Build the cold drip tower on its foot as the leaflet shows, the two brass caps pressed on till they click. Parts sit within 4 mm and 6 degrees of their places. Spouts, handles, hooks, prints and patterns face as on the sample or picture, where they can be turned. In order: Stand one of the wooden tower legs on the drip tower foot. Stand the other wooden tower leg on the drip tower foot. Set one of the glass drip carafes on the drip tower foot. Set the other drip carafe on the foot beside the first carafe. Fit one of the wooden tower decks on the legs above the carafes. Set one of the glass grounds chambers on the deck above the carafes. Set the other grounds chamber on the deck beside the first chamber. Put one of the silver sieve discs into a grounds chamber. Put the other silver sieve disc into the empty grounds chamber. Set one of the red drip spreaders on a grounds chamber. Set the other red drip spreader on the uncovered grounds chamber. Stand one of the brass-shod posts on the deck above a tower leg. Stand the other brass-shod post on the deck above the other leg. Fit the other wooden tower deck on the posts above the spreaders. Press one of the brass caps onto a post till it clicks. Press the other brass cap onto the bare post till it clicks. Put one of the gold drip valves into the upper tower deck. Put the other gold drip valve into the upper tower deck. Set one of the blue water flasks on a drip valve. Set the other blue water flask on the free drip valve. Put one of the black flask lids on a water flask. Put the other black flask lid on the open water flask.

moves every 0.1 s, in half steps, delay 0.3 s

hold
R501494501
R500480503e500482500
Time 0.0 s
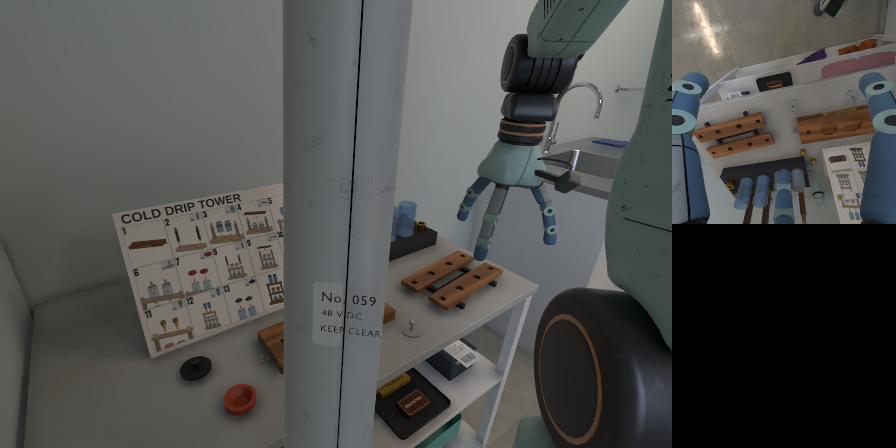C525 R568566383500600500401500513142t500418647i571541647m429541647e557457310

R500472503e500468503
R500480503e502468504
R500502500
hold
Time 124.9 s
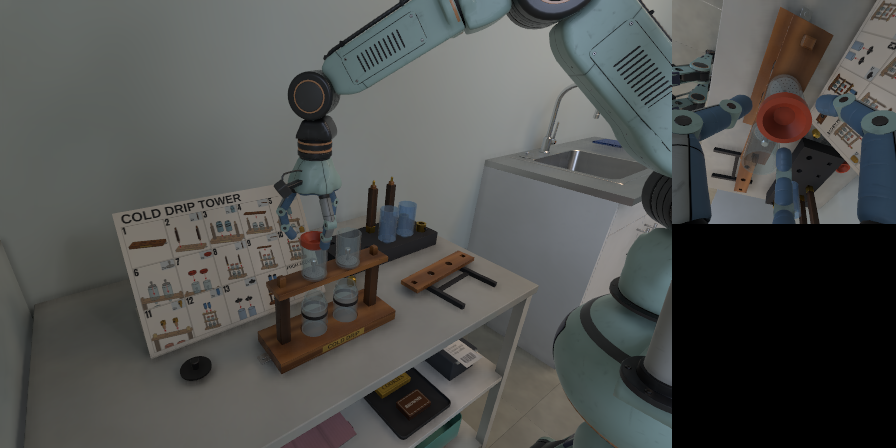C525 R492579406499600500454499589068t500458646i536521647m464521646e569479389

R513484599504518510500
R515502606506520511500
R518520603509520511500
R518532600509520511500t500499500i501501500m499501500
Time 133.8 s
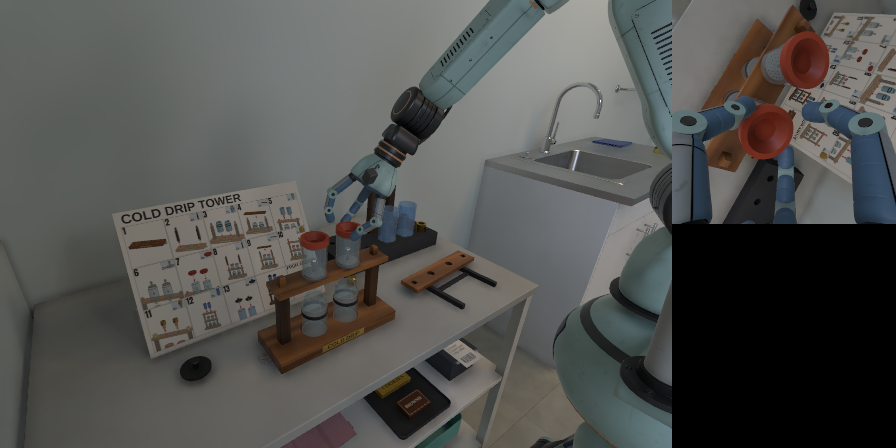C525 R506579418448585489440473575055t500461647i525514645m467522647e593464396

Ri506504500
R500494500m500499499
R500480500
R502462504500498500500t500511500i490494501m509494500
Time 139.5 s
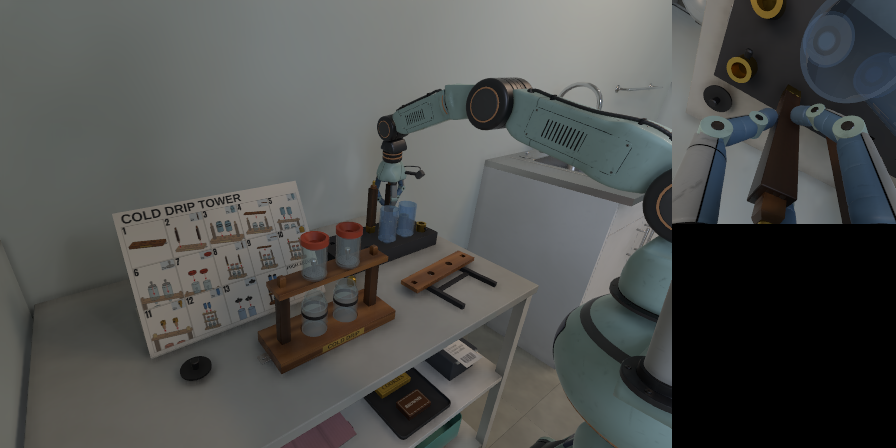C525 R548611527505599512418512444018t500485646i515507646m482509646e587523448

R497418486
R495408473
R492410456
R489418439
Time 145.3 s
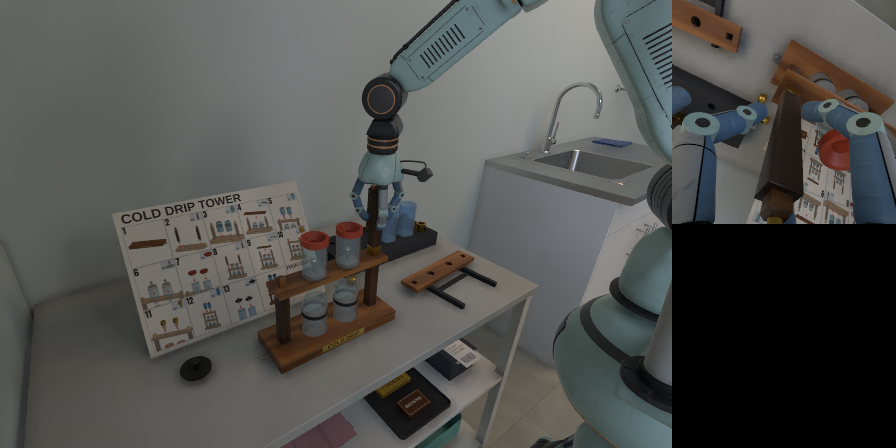C525 R525580429502600508415506447039t500473647i524513646m476514646e588467395

R500438500
R500438500
R500438500
R500442506
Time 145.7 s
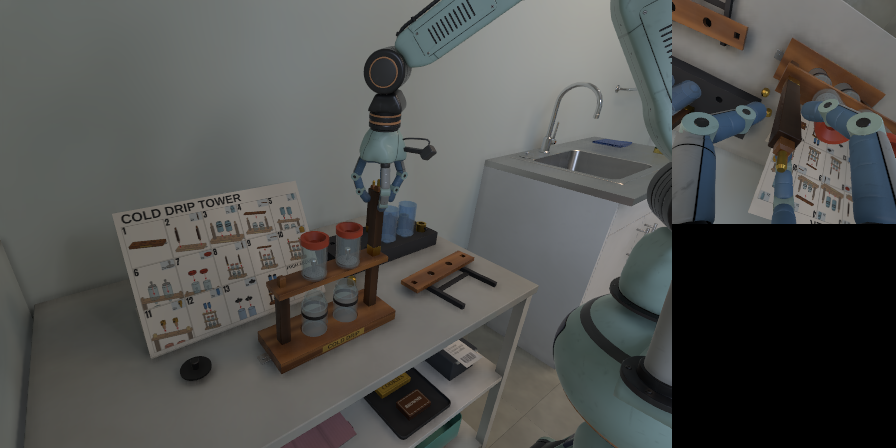C525 R525569429502600508415506447039t500472646i524513646m476513646e592464393

R502444513
R502448535
R506456564501500499500
R506468589
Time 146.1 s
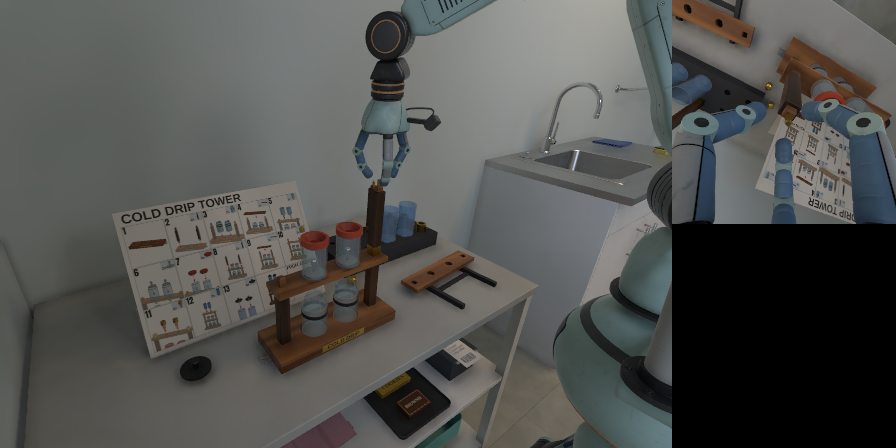C525 R525555429502600508415506447039t500472646i524513646m476513646e597461391

R508486602501498499500
R509504609
R508518607503500497500t500498500i501501500m499501500
R508528605t500497500i503502500m497502500
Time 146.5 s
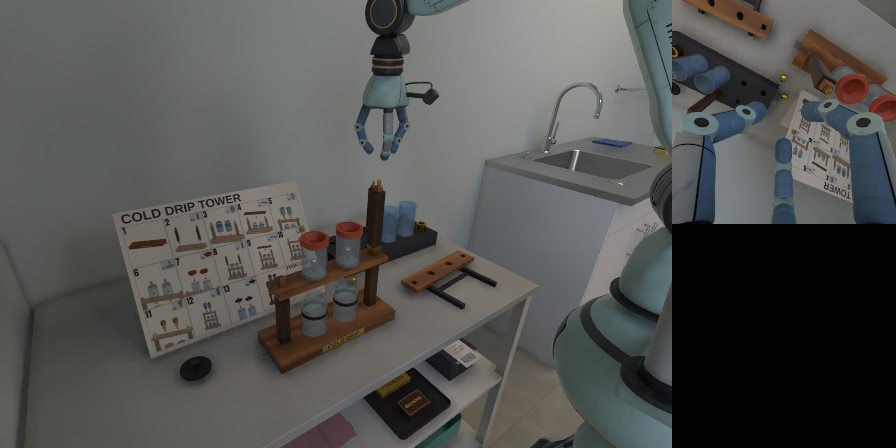C525 R526547444502600509416507447039t500472646i524513646m476514646e597462394

R508534605504498498500
R508538605
R508540602
R508540602503500500500
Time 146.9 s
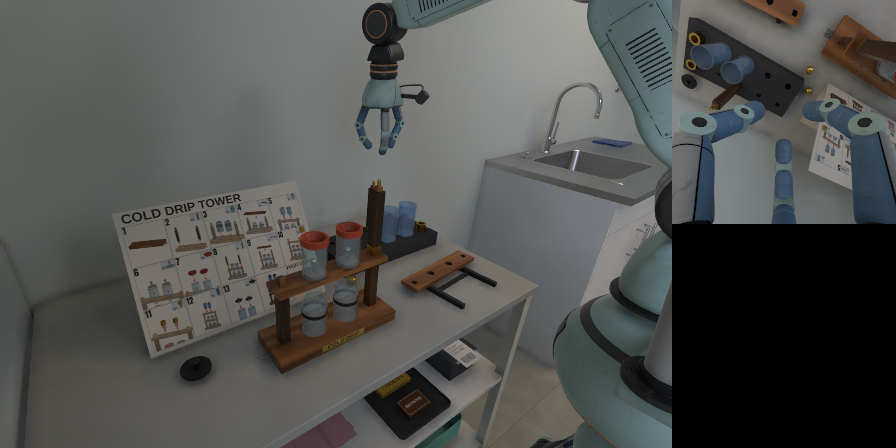C525 R528551468504599509416509446043t500470646i526515646m474515646e592469405

R508540602
R506546600504498498500
R506552597
R506560586
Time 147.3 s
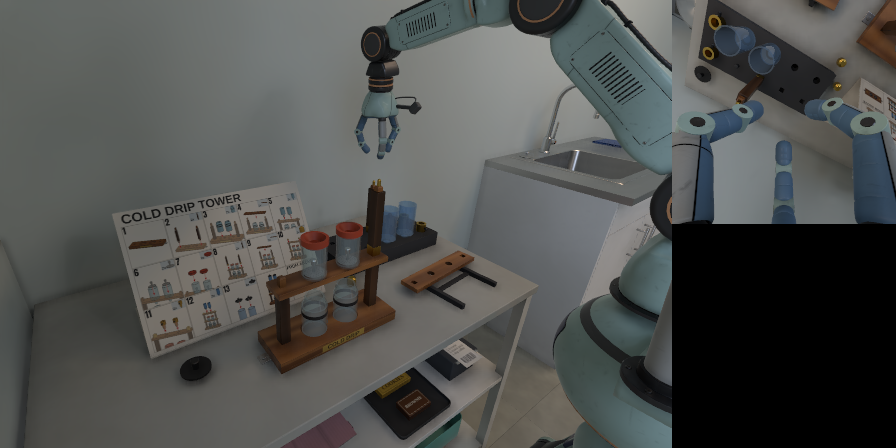C525 R530559490505599511417510446046t500469646i527515646m473515646e587481419

R504570573503500500500
R503582555
R501592531
R500594511
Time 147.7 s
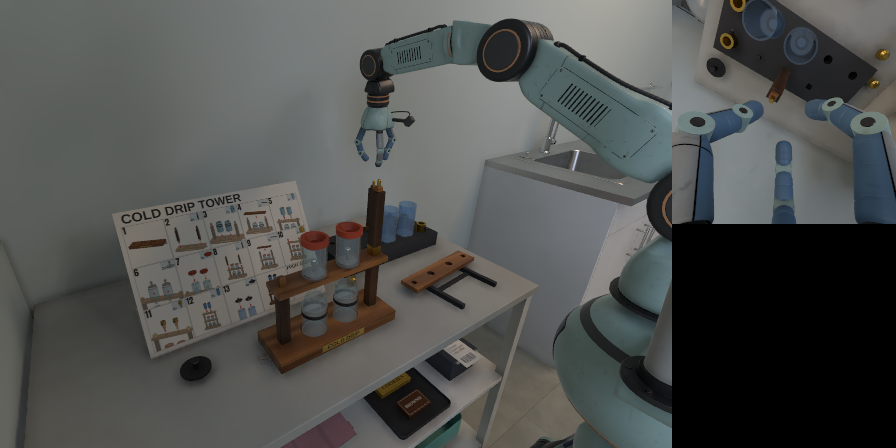C525 R532571510505599512417511445046t500469646i527515646m473515646e582499433

R500594503
R500588500
R499574499
R499558499
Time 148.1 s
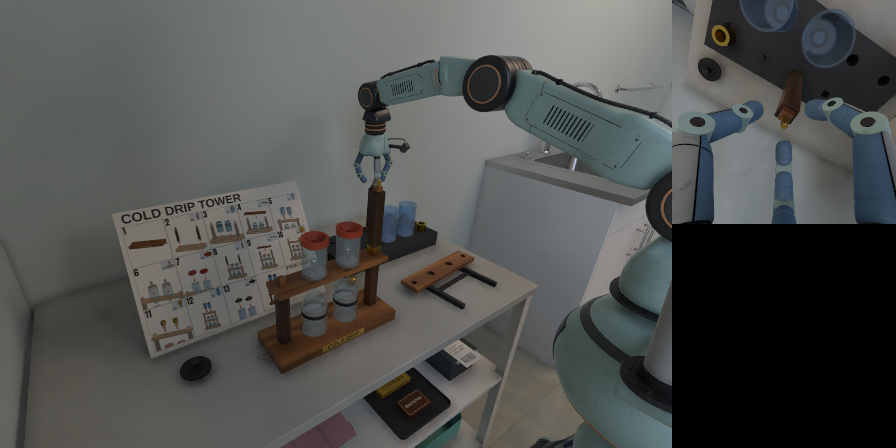C525 R532591516506599512417511445046t500469646i527515646m473515646e580513440

R500544500
R500526500
hold
hold
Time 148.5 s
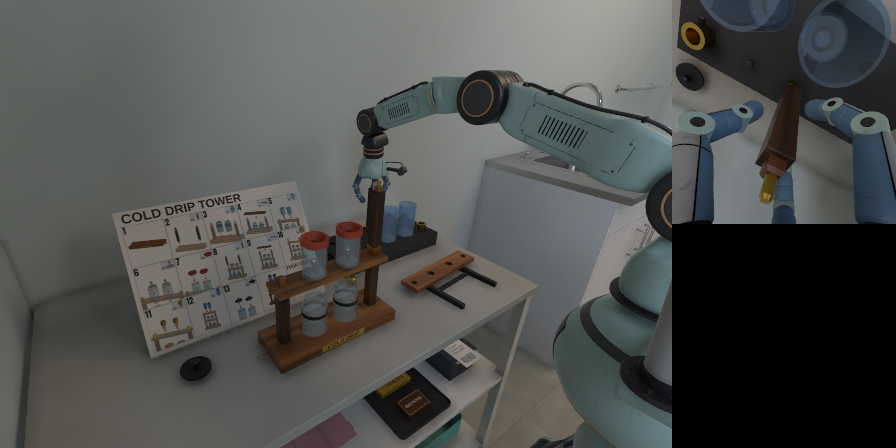C525 R532606516505599512417511445046t500469646i527515646m473515646e579520441

R500500500t500501500
R500506500t500505500i496498500m504498500
R500510500500498500500
R500510500t500505500
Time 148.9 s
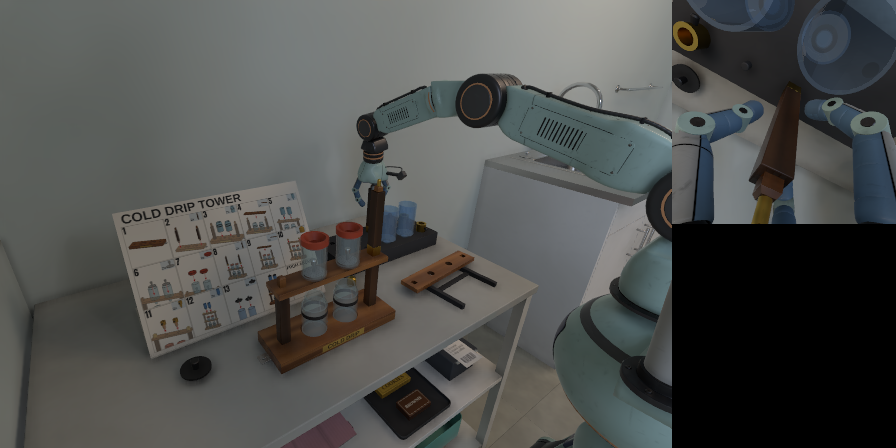C525 R532608516505599513417511445046t500469646i527515646m473515646e579521442

R500510500500498500500t500505500i496498500m504498500
Rt500505500m504498500
Rt500505500i497498500
Rt500505500i496498500m504498500
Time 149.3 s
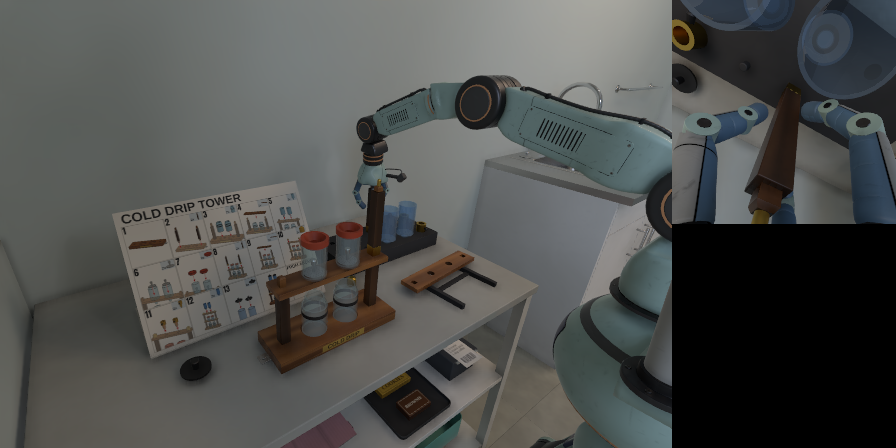C525 R532610516505599513418511445037t500475646i524513646m476514646e579522442

Rt500505500m504498500
Rt500505500i496498500
Rt500505500i496498500m504498500
Rt500501500m499500500
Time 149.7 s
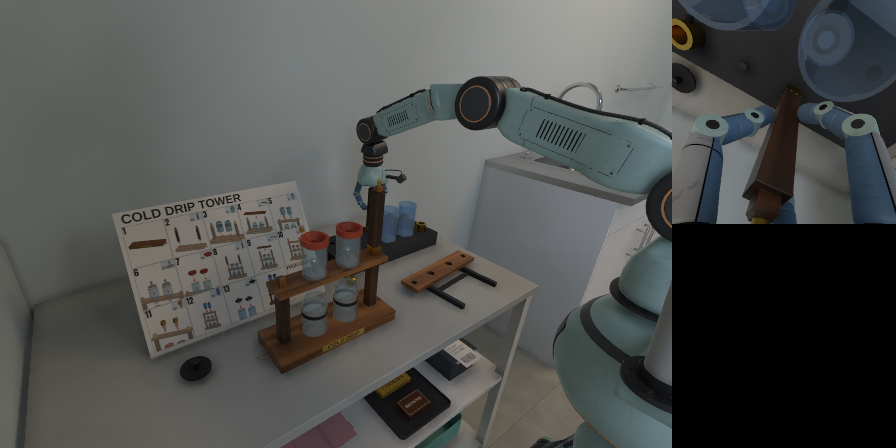C525 R532611516505599513418511444027t500481647i520511646m480511646e579522442

Rt500503498i496498498m504497498
R500498500t500508496i490494495m511494495
R500486500t500512494i486492492m516491492
R500470500t500510495
